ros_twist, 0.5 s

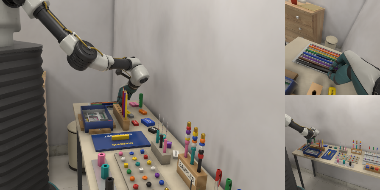R 349 -426 27, -26 25 -93, 74 67 -3, 0, tips 15 36 124, 17 55 125, 6 45 63, -10 42 56, -22 41 51. Base. Camera -801 -1120 494, 86 42 -29, 45 -89 5

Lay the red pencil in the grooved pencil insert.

twist: {linear: {x: 0.000, y: 0.000, z: 0.000}, angular: {x: 0.00, y: 0.00, z: 0.00}}
gripper: {position: 0.011}
thumb: {thumb_x: 0.001, thumb_y: -0.015, thumb_z: 0.000}
index: {index_x: -0.002, index_y: 0.023, index_z: -0.001}
middle: {middle_x: 0.000, middle_y: -0.001, middle_z: 0.010}
ring: {ring_x: 0.001, ring_y: -0.003, ring_z: 0.013}
little: {little_x: 0.000, little_y: -0.003, little_z: 0.009}
cmd_vel: {linear: {x: 0.000, y: 0.000}, angular: {z: 0.000}}
